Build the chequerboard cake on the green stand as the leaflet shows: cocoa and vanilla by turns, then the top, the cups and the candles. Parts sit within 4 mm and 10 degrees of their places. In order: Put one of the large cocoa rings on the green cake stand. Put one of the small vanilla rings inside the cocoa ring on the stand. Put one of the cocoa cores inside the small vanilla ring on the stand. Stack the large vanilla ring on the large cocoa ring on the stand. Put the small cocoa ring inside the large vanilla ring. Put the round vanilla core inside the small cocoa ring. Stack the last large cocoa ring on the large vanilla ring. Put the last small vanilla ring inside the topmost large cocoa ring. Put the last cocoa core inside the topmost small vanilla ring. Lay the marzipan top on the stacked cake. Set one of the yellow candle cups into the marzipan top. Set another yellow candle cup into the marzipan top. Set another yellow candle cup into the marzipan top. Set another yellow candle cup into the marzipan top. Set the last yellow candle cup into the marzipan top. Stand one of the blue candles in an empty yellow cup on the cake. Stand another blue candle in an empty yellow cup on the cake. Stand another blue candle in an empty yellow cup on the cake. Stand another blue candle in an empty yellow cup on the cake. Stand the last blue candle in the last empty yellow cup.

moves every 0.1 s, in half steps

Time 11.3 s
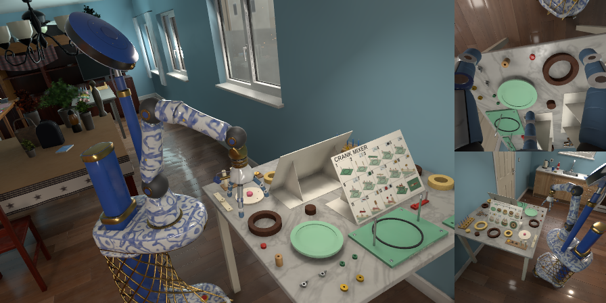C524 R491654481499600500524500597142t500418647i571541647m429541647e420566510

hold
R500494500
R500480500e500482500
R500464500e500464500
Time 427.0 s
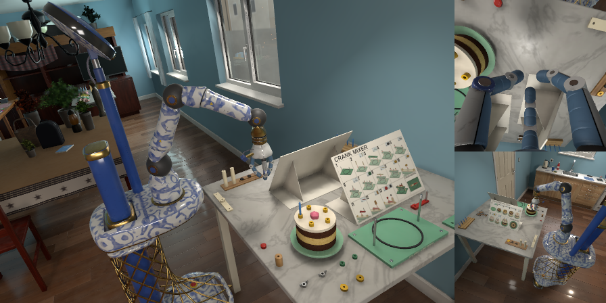C524 R512655525500600500490500600023t500480647i517510646m483509647e438561534

B496520474
B496523469
B496526464
B495530460
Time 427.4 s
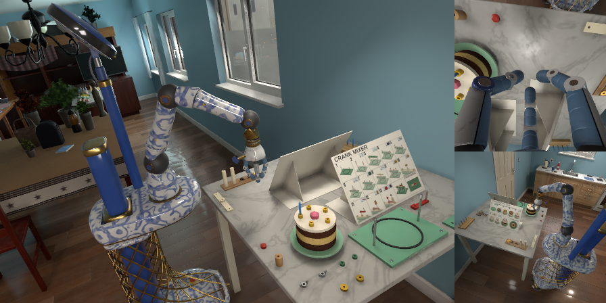C524 R504655522500600500500500600023t500480647i517510646m483509647e431561537

B494534456
B494536452
B494538448
B494541445
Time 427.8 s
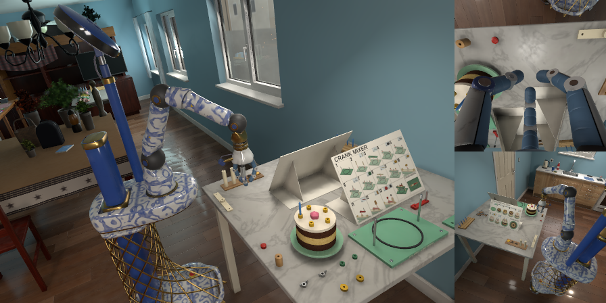C524 R491655518500600500515500599023t500480647i517510646m483509647e422561544

B493544442
B493547438
B493548436
B493549435
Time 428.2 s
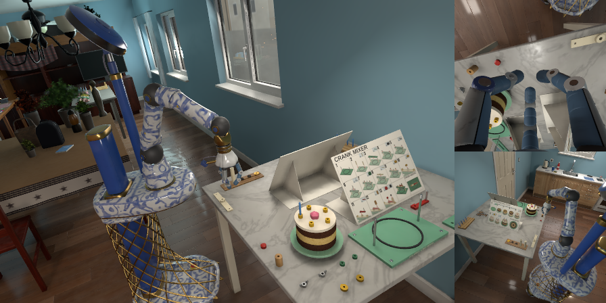C524 R475655517500600500533500594023t500480647i517510646m483509647e413561555

B493551433
B493552431
B493552430
B492554428
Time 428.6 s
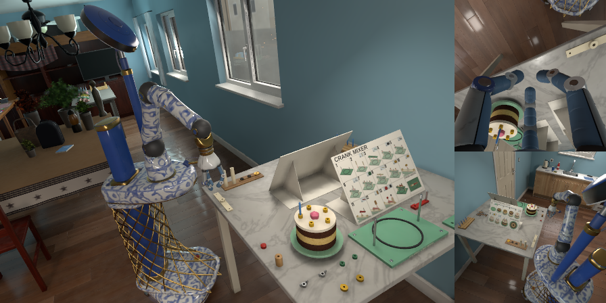C524 R457655519500600500552500585023t500480647i517510646m483509647e404561569

B492554429
B493554428
B493553428
B493554428
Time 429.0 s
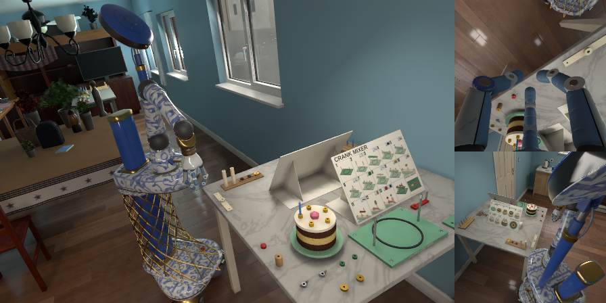C524 R439655524500600500570500572023t500480647i517510646m483509647e398561585

B492553430
B492552431
B493551433
B493549435
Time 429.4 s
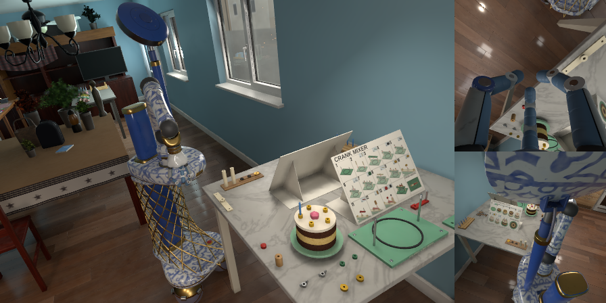C524 R424655534500600500583500556023t500480647i517510646m483509647e396561601

B493547438
B494545440
B494543442
B494540446
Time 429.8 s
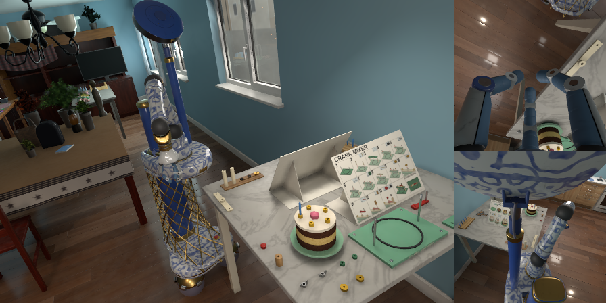C524 R412655544500600500592500540023t500480647i517510646m483509647e398561615

B494539449
B494536453
B494532457
B495528461
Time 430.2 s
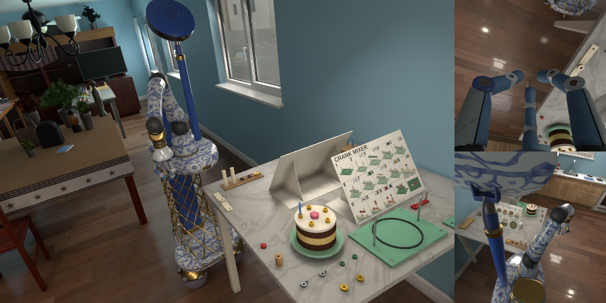C524 R405655553500600500596500527023t500480647i517510646m483509647e400561627

B496525466
B496523470
B497519475
B497515480
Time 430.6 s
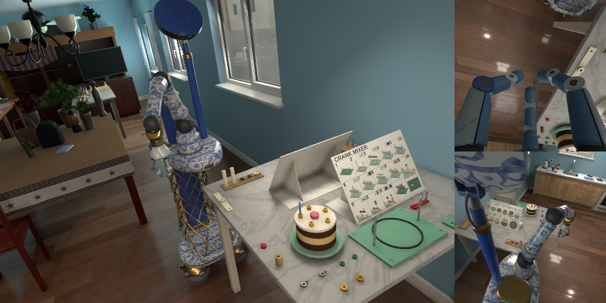C524 R401655559500600500598500518023t500480647i517510646m483509647e403561633

B498511485
B499507490
B499504495
hold
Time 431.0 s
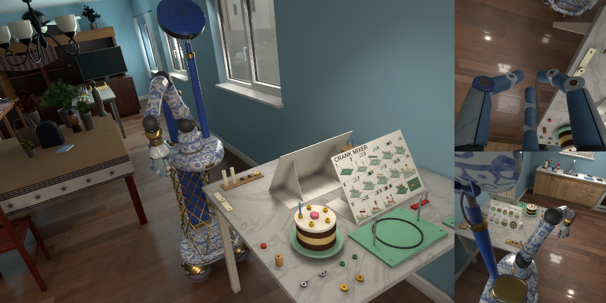C524 R400655561500600500599500516023t500480647i517510646m483509647e404561636

hold
R500500500
hold
hold
B500501500
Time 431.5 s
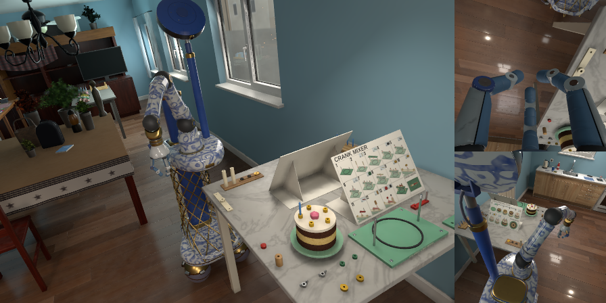C524 R400655561500600500599500516023t500480647i517510646m483509647e404561636

B501505500
B502511500
B502519499
B503527499
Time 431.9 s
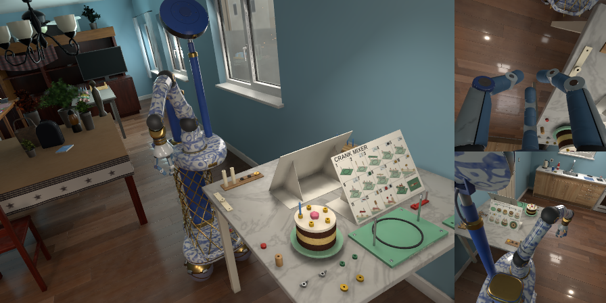C524 R405655563500600500599500516023t500480647i517510646m483509647e408561638

B504533499
B505540499
B506546499
B507550498
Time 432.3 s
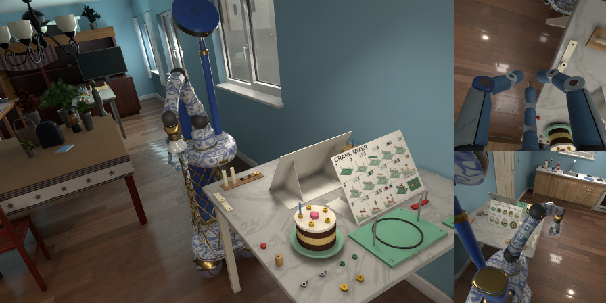C524 R422655569500600500599500515023t500480647i517510646m483509647e424561643

B507555498
B507558498
B507559498
B508560498
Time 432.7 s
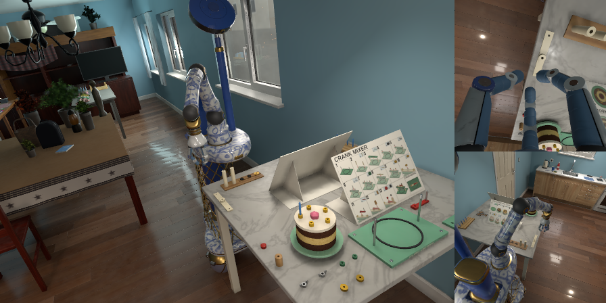C524 R445655578500600500599500515023t500480647i517510646m483509647e447561652

B508561498
B508560499
B507557499
B506553498
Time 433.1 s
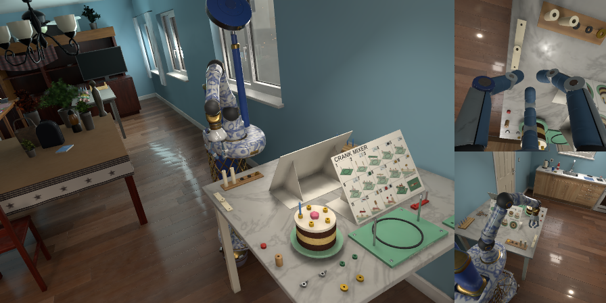C524 R469655586500600500599500514023t500480647i517510646m483509647e472561660

B506549498
B506543499
B505538499
B504532499
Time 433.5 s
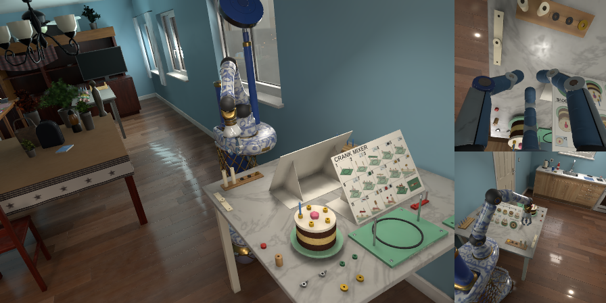C524 R486655592500600500599500514023t500480647i517510646m483509647e490561666

B503525499
B502517499
B501508500
hold
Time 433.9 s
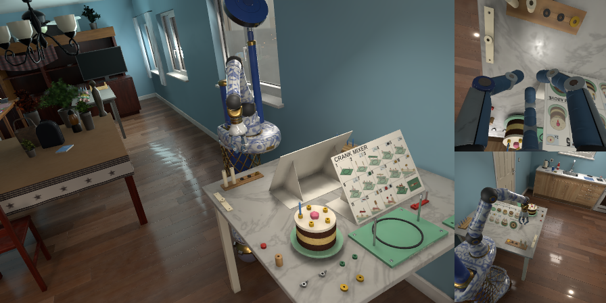C524 R492655594500600500599500514023t500480647i517510646m483509647e497561669

hold
hold
hold
R521504509
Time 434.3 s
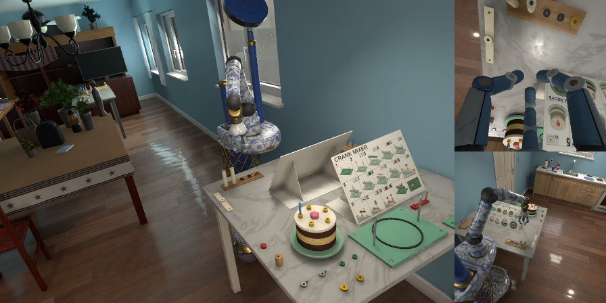C524 R492655595500600500599500514023t500480647i517510646m483509647e498561669

R545508520500498500500
R570510530500496500500
R584514540500496500500
R594516543500496500500
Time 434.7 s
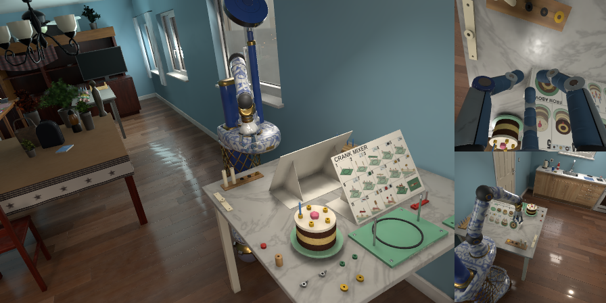C524 R508658602499600500599501516023t500480647i517510646m483509647e502558673

R601518545500494500500
R601518545
R601518545502496498500
R601518547502494498500
